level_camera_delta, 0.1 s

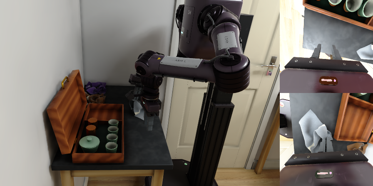R 8 506 1053, -20 97 -16, -92 -24 -30, 2. L 64 493 763, 1 100 0, -26 1 97, 36. Base. Camera 600, 3 41 91, 100 -6 0

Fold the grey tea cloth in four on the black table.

R495496516496517500498 L500500500 B500500500
